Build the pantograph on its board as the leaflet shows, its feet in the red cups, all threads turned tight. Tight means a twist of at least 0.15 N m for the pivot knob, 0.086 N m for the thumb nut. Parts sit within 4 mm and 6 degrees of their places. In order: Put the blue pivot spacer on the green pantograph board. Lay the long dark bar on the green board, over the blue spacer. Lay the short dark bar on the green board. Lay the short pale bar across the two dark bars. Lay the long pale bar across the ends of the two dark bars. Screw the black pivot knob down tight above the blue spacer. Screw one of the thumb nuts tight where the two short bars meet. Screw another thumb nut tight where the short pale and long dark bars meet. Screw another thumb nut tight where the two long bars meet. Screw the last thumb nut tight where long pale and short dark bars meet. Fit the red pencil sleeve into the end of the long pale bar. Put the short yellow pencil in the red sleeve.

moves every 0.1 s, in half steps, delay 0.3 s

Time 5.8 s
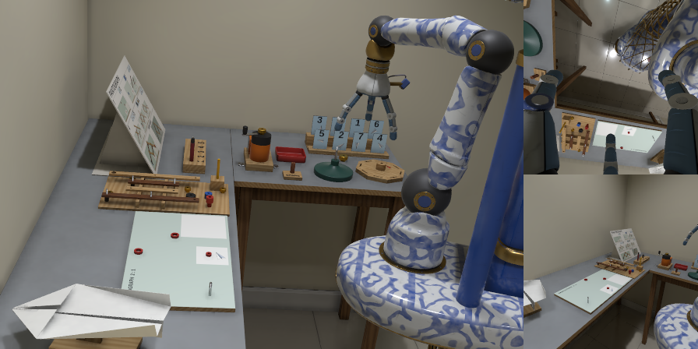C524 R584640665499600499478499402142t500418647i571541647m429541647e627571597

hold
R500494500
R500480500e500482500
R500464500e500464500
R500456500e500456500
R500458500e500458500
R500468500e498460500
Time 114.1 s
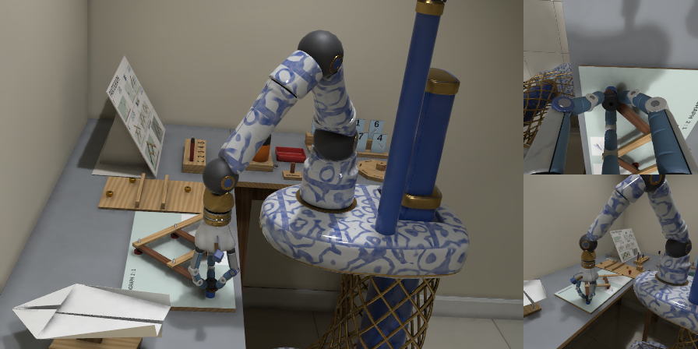C524 R492702563500600500413500550022t500481646i517510646m485509646e538579590

R498500500500582500500
R498500500500574500500
R500500500500566502500
R498500502502562502500i482492491m515488491
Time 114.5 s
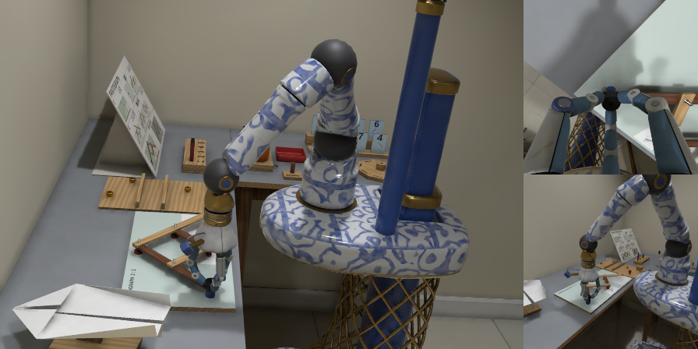C524 R493702562500600499473501596022t500481646i517509646m485509646e545581585

R498500502500556500500
R498500502500552500500
R500500502500548500500
R500500502500542500500i482494491m515487490
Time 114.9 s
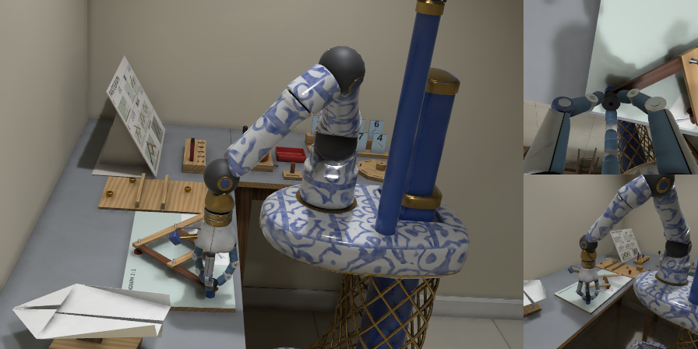C524 R493702562500600500525500597022t500481646i517509646m485509646e549584581

R500500502500538500500
R500500502500536500500
R498500502500536500500i481496491m514486491
R500500502500536500500
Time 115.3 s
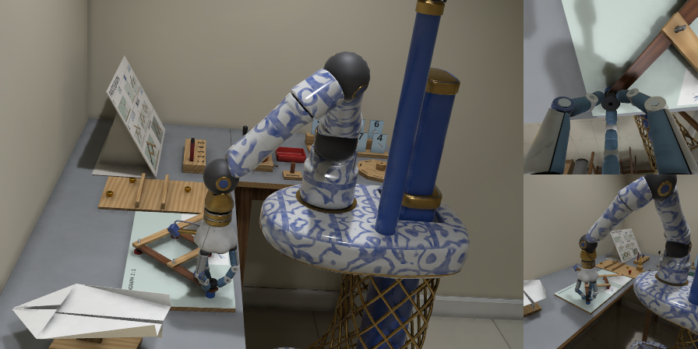C524 R493702562500600500557500582021t500481646i517508646m485510646e551586579

R500500502502534500500m513484490
R500500502502534500500
R500500502500528500500
hold
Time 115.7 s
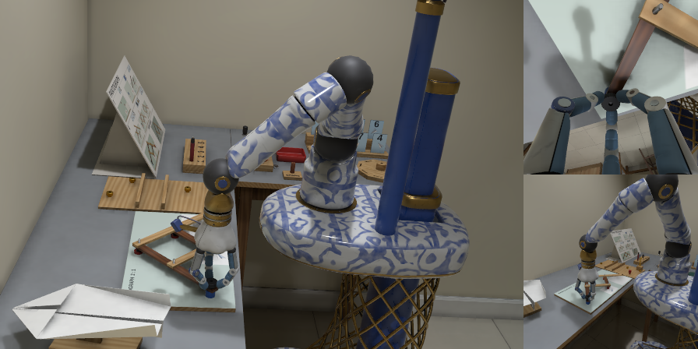C524 R493702562500600499577500564021t500481646i517508646m485510646e553587578

R500500502500504500500i480498491m512483490
hold
hold
Rt500507497i490498496m507492496
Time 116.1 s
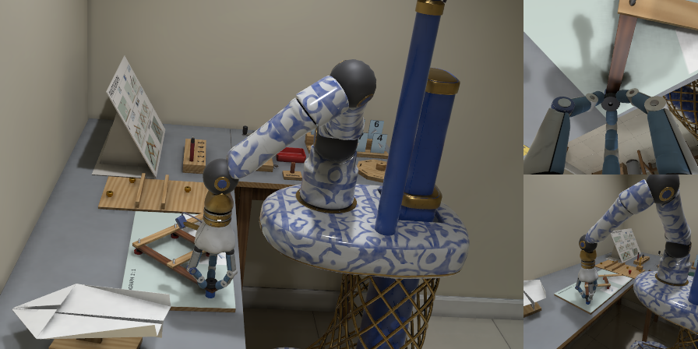C524 R493702562500600500587500549021t500481646i517507646m485510646e554588576

Rt500501500i500499500m501500500
Rt500499500i501500500m499500500
Rt500499500i501502500m498500500
Rt500498500i501502500
Rt500498500i502502500m498500500
Rt500493499i505504500m493503499
Rt500494500i504504500m493503500
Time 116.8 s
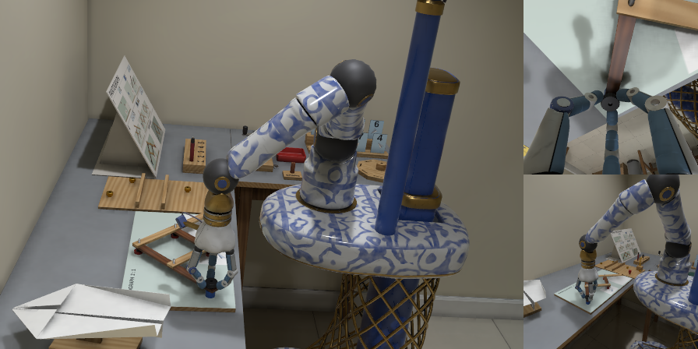C524 R493702562500600500587500549026t500478647i519508646m483512647e554588576

Rt500497500i503504500m495502500
hold
hold
hold
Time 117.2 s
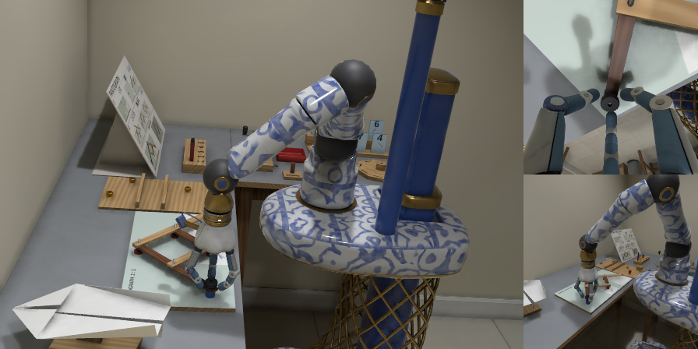C524 R493702563500600500587500549038t500472646i523512646m477514646e554588576

R500484500
R498470506500496500500t500503500i498499500m501498500
R494466530500480500500t500502500
R488466555500462500500t500505498i494497498m506496498
R484478585502442500500t500502500i498499500m503499500e475458546
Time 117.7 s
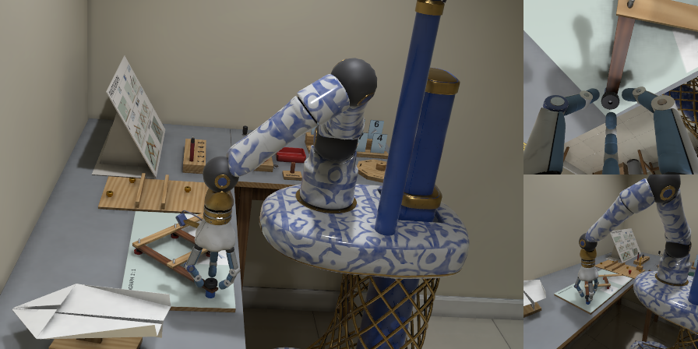C524 R493700562500600500587500549039t500473647i524513646m476514646e554588577

R481492603502426500500t500503499i496498499m504498499e460460553
R478500609502418498500t500500501i501501501m499500501e450462559
R478500609502416498500t500502500i498499500m502499500e450466563
R481498605502414500500t500506498i493496497m507496497e451468565
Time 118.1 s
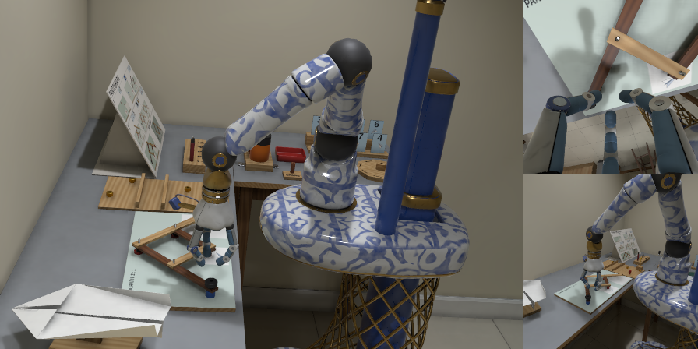C524 R490694577500600500566500575030t500477646i520511646m480512646e552580585

R483498601500414500500t500499501i501500501m499501501e456474563
R483500599502414498500t500497501e458480561
R481500597502414498500e462486561
R481498595502414500500e466488560
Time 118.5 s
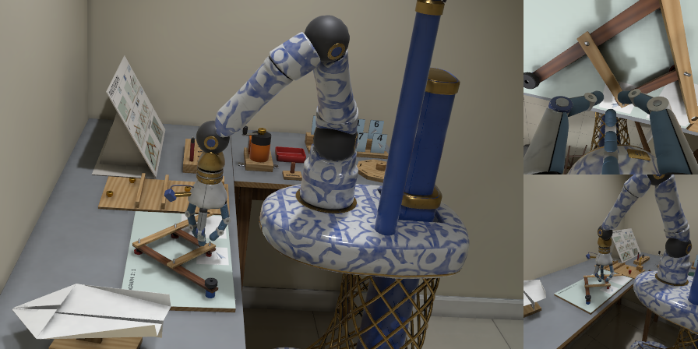C524 R486694599500600500509500600022t500481645i516509644m484509644e541572599

R484500593502416500500
R484500593502414498500
R482500593500414498500
R481500595500414500500
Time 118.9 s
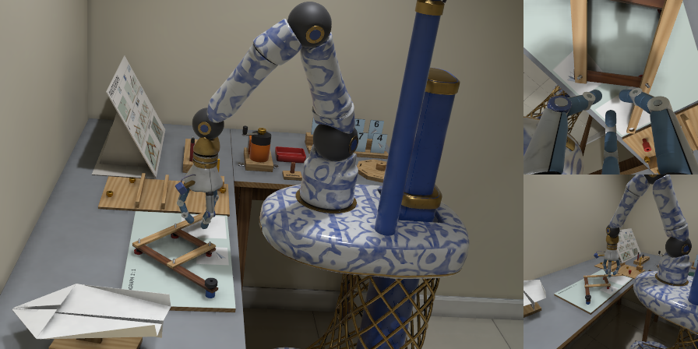C524 R482694620500600500447500585031t500477647i520511647m480512647e532568613

R483500595500414500500
R483500595502414500500
R481500595502414500500
R481498599500416500500
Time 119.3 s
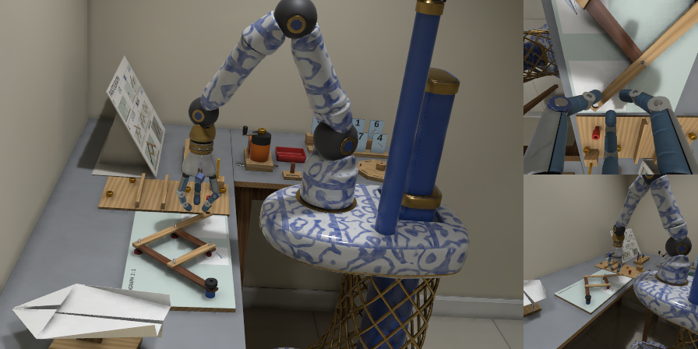C524 R478694640500600499407500537031t500477647i520511647m480512647e525567626

R483500601500416498500e476512554
R483500605502414498500e476514554
R481500605502416500500e480516561
R481502605500420500500e481518565
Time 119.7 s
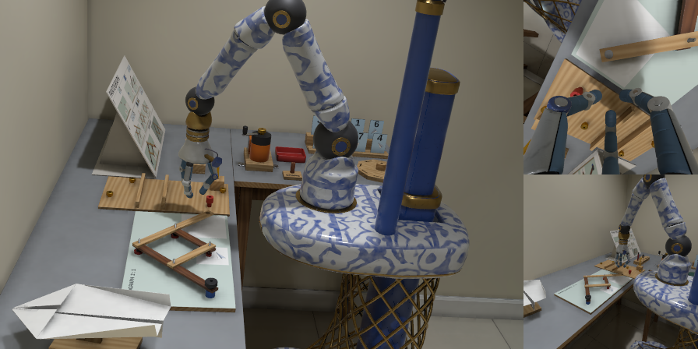C524 R474694661500600499403500474031t500477647i520511647m480512647e520568639

R483504599500428500500e484520563
R487510573502446502500e485520549
R491516545502464502500
R497516520502480500500
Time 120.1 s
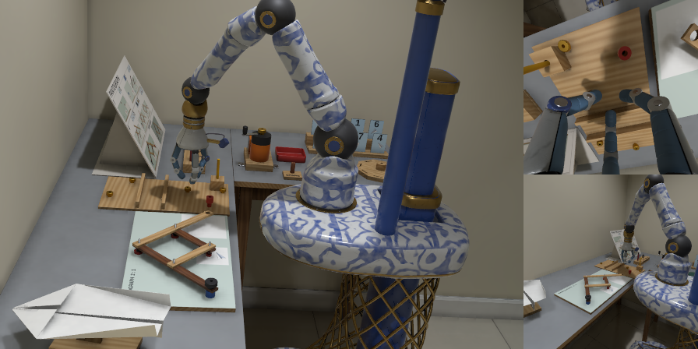C524 R470694684500600499436500423031t500476647i520511647m480512647e515572652

R500512506500490500500
hold
R500500500
hold
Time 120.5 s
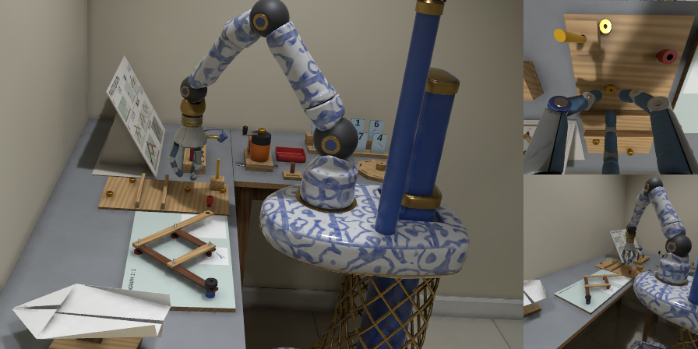C524 R468697693500600500456500410031t500476647i520511647m480512647e512576660

hold
R500512500
R500526500
R498536500
R500538498
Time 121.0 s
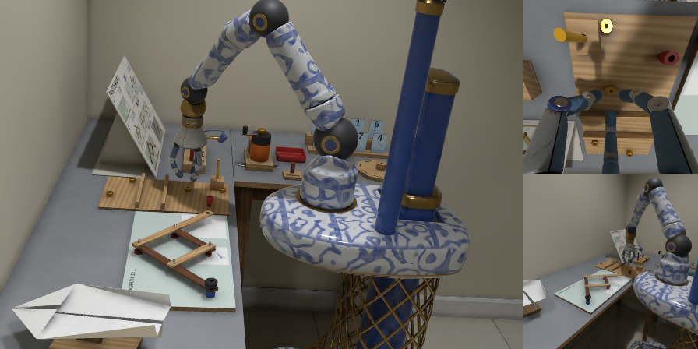C524 R468698693500600500457500410031t500476647i520511647m480512647e512576661

R500534498
R500526500
R500514500
hold
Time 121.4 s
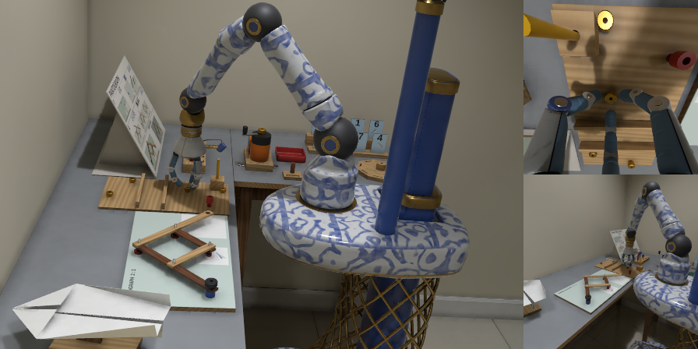C524 R468706693500600500457500410031t500476647i520511647m480512647e509579663

hold
Rt500503500i497499500m503498500
Rt500505500i495498500m505497500
Rt500505500
Rt500505500i495497500m505497500
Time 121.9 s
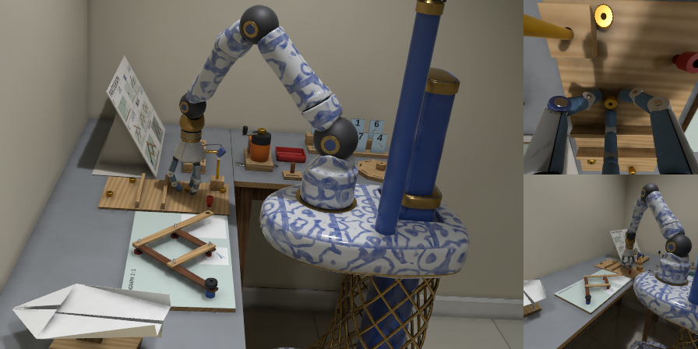C524 R468708693500600500457500410031t500477647i520511647m480512647e507581664

Rt500505500i495497500m505497500
Rt500505500i495497500m505497500
Rt500501500i497498500m501499500
Rt500504498i494497497m506496497
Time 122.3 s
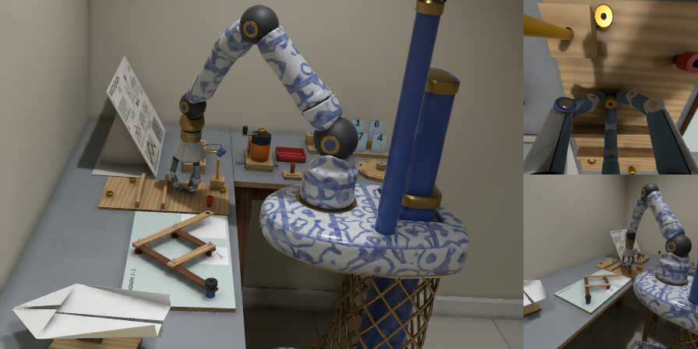C524 R468708693500600500457500410018t500483647i515509647m485509647e507581664

Rt500508495i489494493m511493493
Rt500511494i486492491m515492491
R500498500
R500482500
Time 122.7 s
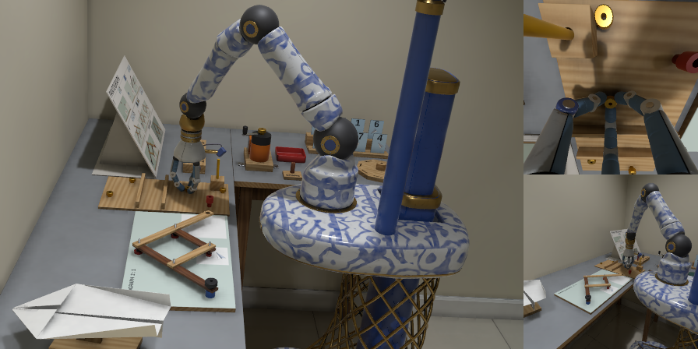C524 R468708693500600500457500410015t500484647i513507647m486508647e507581664

R500466502
R500454500
R500452500
R500466500
